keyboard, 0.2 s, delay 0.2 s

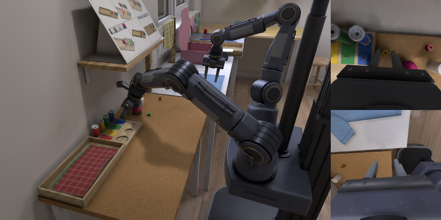R 239 513 1230, -9 100 3, 95 9 -29, 46. L -214 621 1045, -47 87 16, 32 0 95, 31. Base. Camera 1405, -1 50 87, 100 1 0

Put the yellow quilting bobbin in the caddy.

-
